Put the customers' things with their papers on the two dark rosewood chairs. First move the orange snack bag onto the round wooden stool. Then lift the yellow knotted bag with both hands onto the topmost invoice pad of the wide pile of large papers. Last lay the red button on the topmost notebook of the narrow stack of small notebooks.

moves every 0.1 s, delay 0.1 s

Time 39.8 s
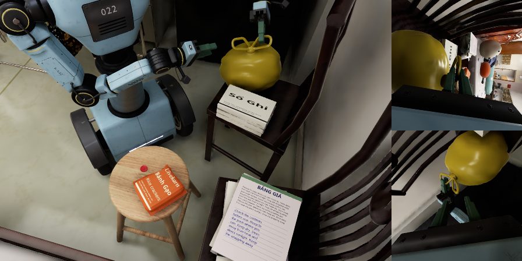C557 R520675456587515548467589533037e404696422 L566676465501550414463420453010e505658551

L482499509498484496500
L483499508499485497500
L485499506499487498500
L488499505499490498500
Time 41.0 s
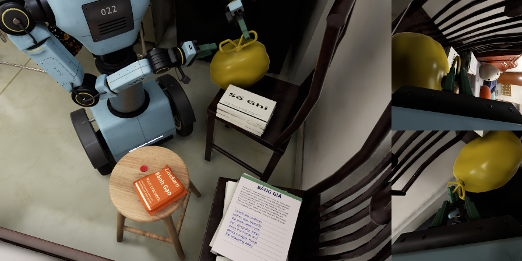C557 R520675456587515548467588533037e404696422 L554677470535547419475421443010e472661554

Re504496473
Re504495471
R500501500e505493473
R502506501498497501500e507492476
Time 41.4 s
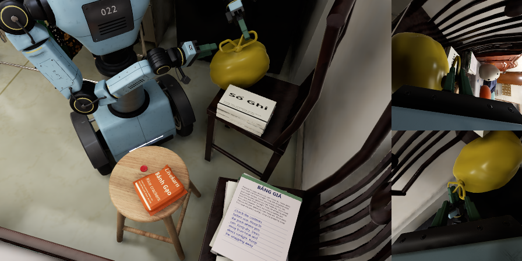C557 R520675456587515548467588533037e405694412 L554677470535547419475421443010e472661554

R504512503496494502500e510491480
R506515505495493502500e513490483
R508514507495494502500e515489487
R512510509497496501500
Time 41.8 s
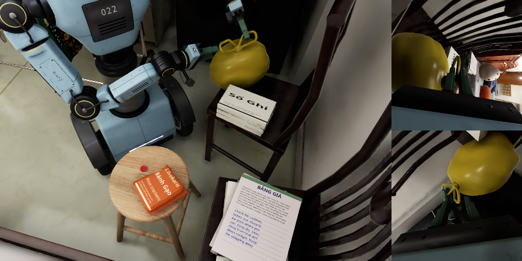C557 R522680457582520553462589525037e409691403 L554677470535547419475421443010e472661554

R515507511
R515506512e516493506
R516504511e516493505
R515503510e515493507
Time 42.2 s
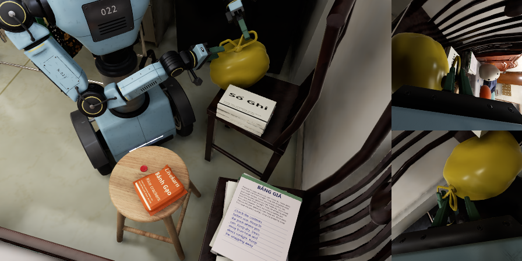C557 R528683462581521555461589523037e415687403 L554677470535547419475421443010e472661554

R512503509e512495508
R507501505
hold
hold
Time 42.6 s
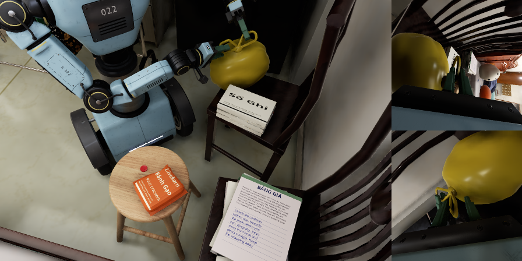C557 R533684465581521555461589523037e420685405 L554677470535547419475421443010e472661554

R500500500500500500496
hold
R500500500500500500496
hold
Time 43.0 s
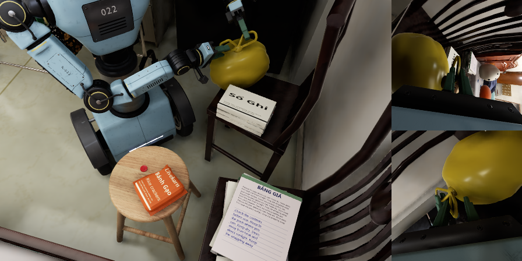C557 R533684465581521555461589523029e420685406 L554677470535547419475421443010e472661554

R499500500500500500496
hold
R500500499500500500496
hold
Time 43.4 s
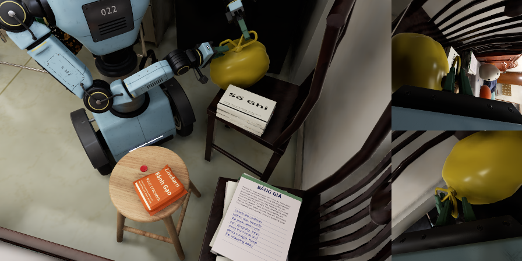C557 R532684465581521555461589523021e420685406 L554677470535547419475421443010e472661554

R500500500499500500496
hold
R499501500500500501496 L500498501
hold
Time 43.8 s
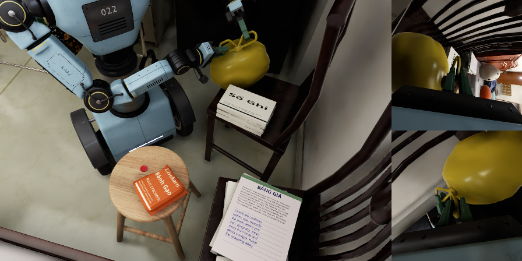C557 R533684465581521555462590522017e420685406 L554677470535547419475421443010e472661554

R499501500500500500496
hold
R499502499500500501496
hold
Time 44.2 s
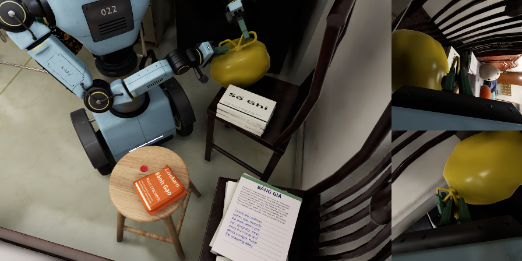C557 R533684465581520555462590523012e420685406 L554677470535547419476421443010e472661554

hold
hold
R499497500e500494499 L500492501e499495499
R499489500e500485499 L500483501e499486499
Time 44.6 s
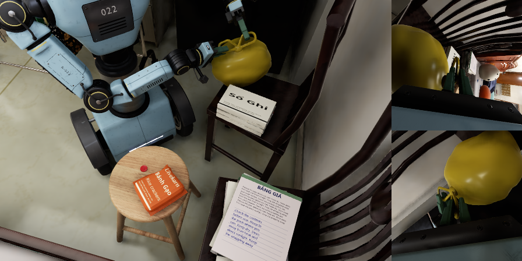C557 R533683465581520555463590523012e420685406 L554677470535547419476421443011e472661554

R498481499e500479499 L500475500e499479500
R498477499499500502497e501477499 L501472500e501476501
R499477499e501477499 L501470501e501475502
R499479499499499502497e501477499 L500472502e500476501
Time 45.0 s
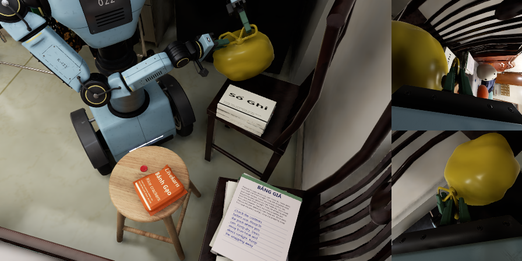C557 R533673465582520554463590523012e420677406 L554667470535547419476421444010e472653554

R499483499e500478498 L500476501e499478500
R499490499e500479498 L500483501e498481499
R499498499e500488498
Re500497498 L500497500
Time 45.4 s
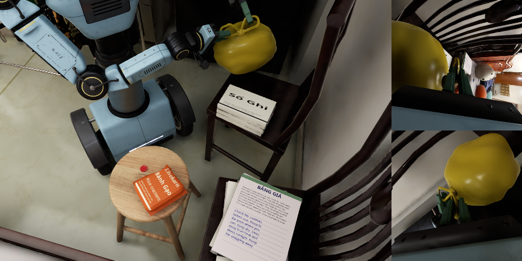C557 R533666465581519555463590523012e420668406 L554659471535547419476421443010e472644554

hold
hold
L500496501
R498502498499500502500 L500496499
R498498494501501502500 L500493494501502500500e507507496
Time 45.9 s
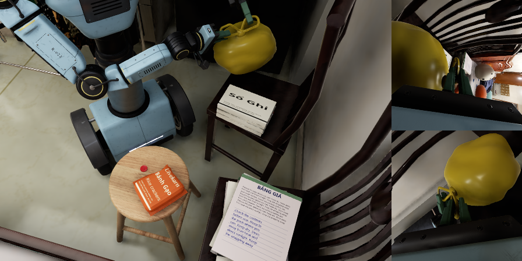C557 R533666465581519555463590523012e420667406 L554660471535547419476421443010e472643554

R498492489502503502500 L500489487501503502500e516513493
R497486482503505502500 L499485479502506503500e529517491
R496480476504507503500 L498481471503508504500e542519487
R496475469505508504500 L498478462504509505500e556512486
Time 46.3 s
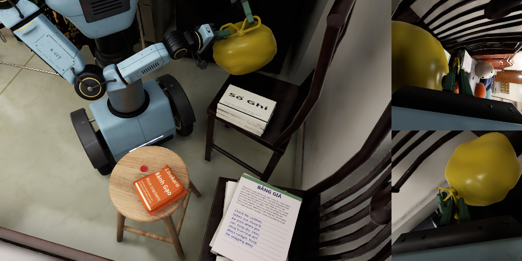C557 R532662461584518551464589528012e418669407 L554656465530550419476421443010e478648551

R496473464504509505500 L498477456503509506500e565499489
R496474461503509505500 L496478453502510506500
R496475459501508505497 L495479452501509505500
R496477457500507505500 L494480451499509504500
